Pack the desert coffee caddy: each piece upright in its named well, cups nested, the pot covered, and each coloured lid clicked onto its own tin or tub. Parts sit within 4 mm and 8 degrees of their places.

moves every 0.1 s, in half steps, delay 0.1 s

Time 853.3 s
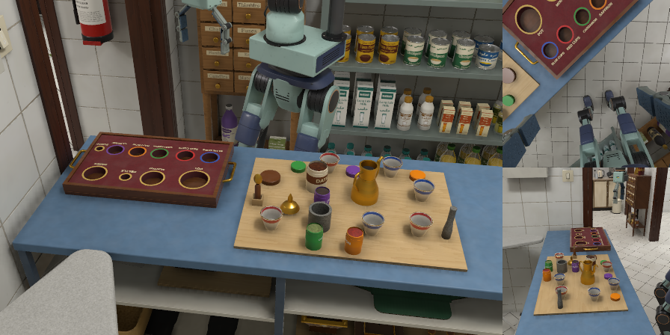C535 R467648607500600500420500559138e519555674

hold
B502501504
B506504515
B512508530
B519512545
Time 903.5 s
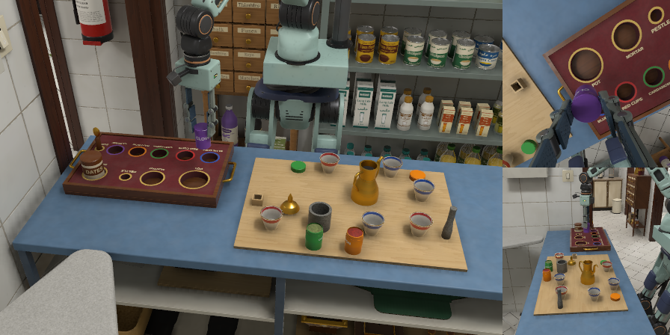C535 R465680554500600500410500543041e514569615

R402508543501522502500
R400510543500522500500
R400512543500524500500
R402514543501524502500
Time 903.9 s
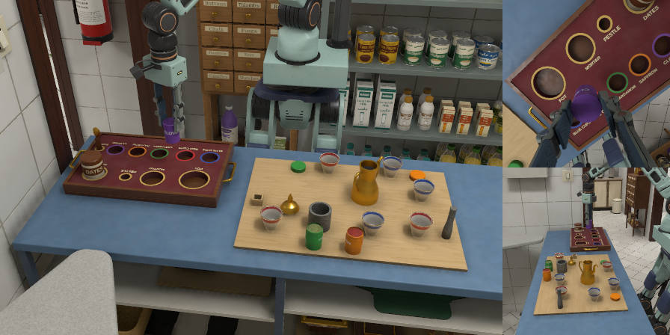C535 R443682563500600500418500558041e504574614

R403518541501524502500
R401522541501524502500
R403528541499522502500
R409532539498522501500
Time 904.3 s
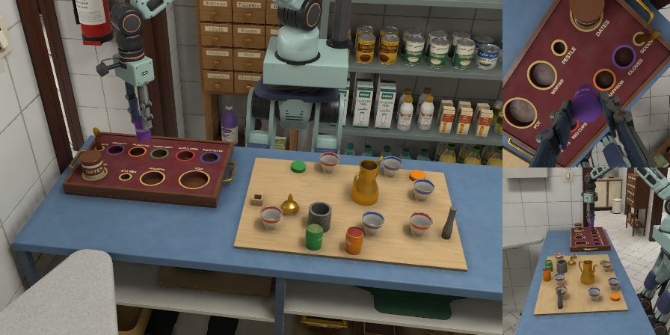C535 R424685571500600501429499570041e492582613

R413542538498522501500
R424550533501520502500
R448548522501512502500
R474540511
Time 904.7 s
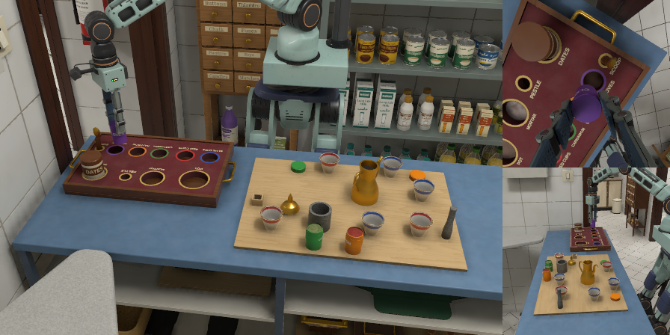C535 R403695580501600500443500582041e478595614

R490524503
hold
hold
hold
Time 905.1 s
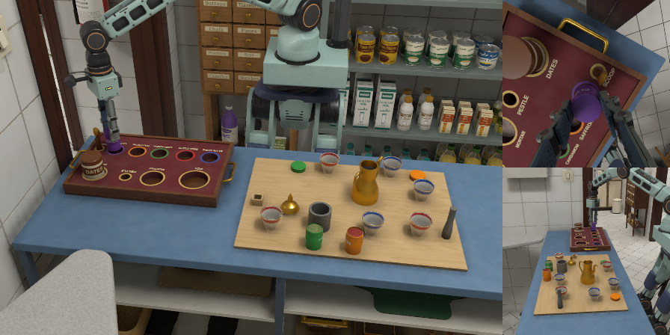C535 R399700581500600500444500583041e475599614

hold
R502504499
R502508499
R502510499
R500510500
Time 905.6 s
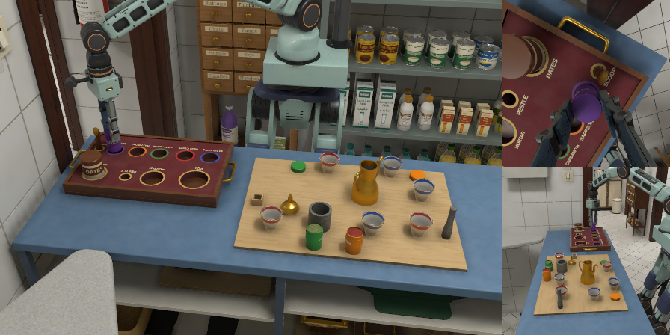C535 R399701581500600500444500583041e475599614

R500512500
R500512500
R500510500
R500510500
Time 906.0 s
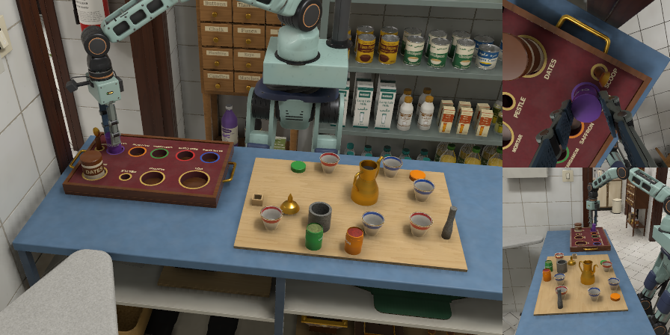C535 R399704581500600500444500583041e475600613

R500512500
R500512500
R500510500
R500510500
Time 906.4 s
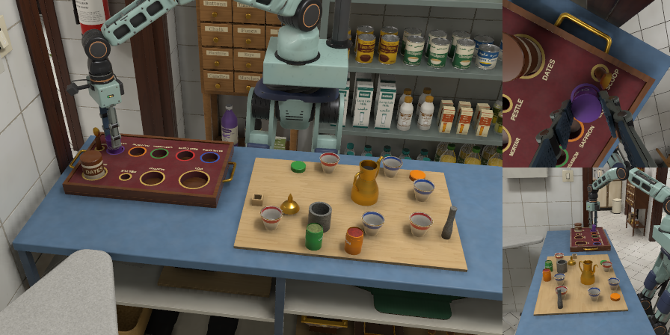C535 R400706581500600500444500583041e474601613

R500512500
hold
R500500500
hold
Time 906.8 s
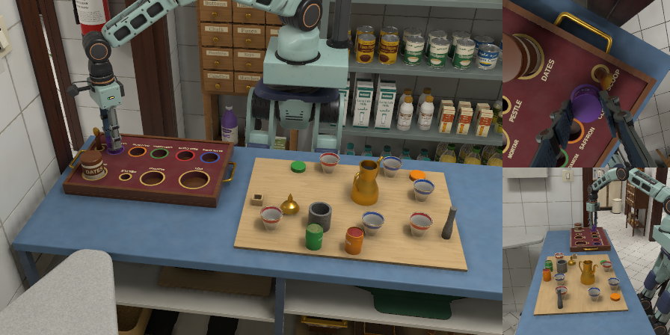C535 R400707581500600500444499583041e474602613

hold
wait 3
R501500502500500500510
hold
hold
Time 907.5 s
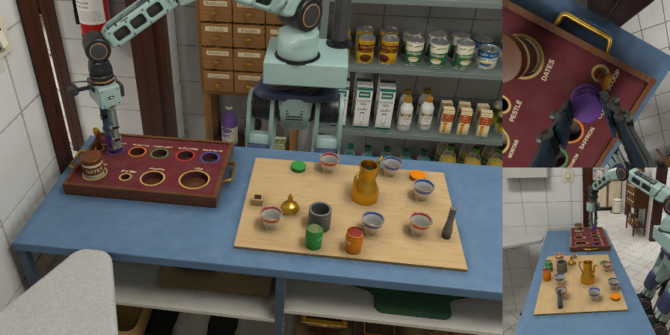C535 R400707581500600500444500583042e474602613

hold
R502490499
R506468498
R524448496500498500508
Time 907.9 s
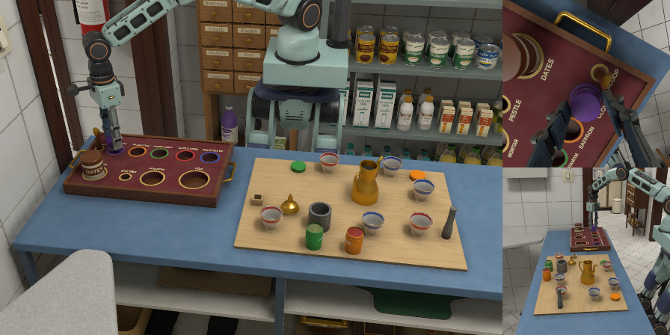C535 R400707581500600500444500583052e474601613

R556440491498492501500
R586446487499484502500
R600458486501478502500
R607468484500476500500
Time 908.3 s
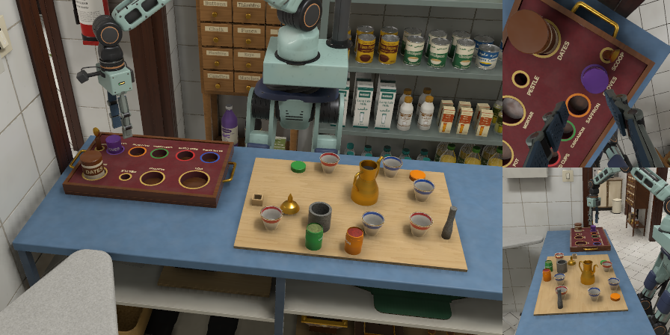C535 R408696580499600499441500581060e484588615

R607474484498476501500
R606476486498476501500
R606480486498476501500
R609484483498476501500
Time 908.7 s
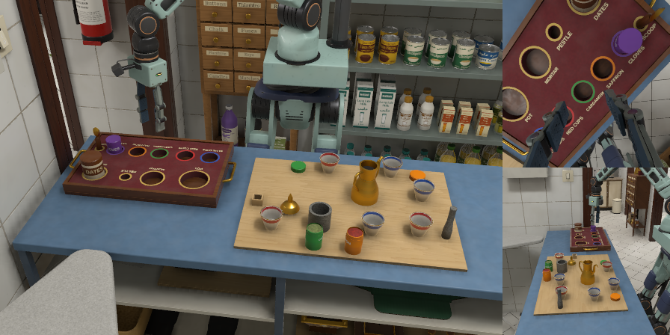C535 R433689577497600497426500567060e499573619

R607486484500476500500
R609486483500476500500
R607488484498476501500
R608490485498476501500
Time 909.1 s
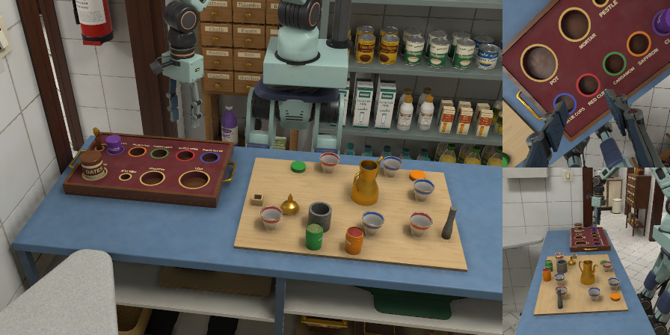C535 R457685573496600496415499553060e513564625

R608490485498476499500
R609492483498476499500
R611494483498476501500
R609494483498476501500
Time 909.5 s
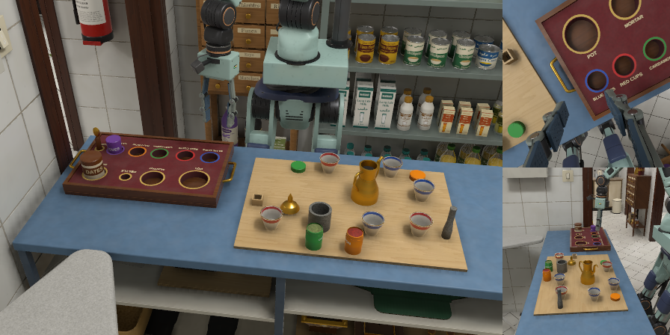C535 R481683570496600493407499536060e523558632

R607496484498476499500
R610498485498476499500
R610498485498476499500
R609498483496476499500
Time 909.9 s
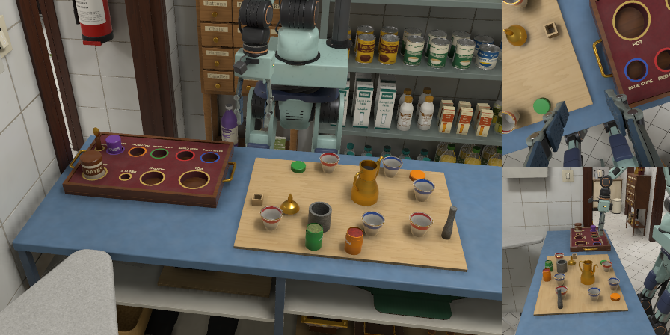C535 R501682567497600491402499521060e530556637

R607500484498476499500
R607502484498476499500
R611504483498474499500
R607504484498476499500
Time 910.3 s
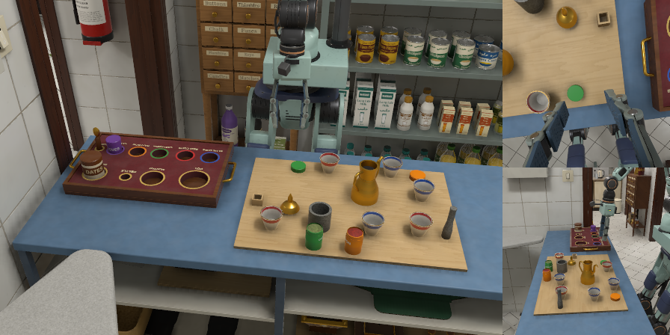C535 R525682564499599488400499503060e536555638

R609506483498476499500
R607508484496476499500
R612508484495476497500
R610510485497476497500
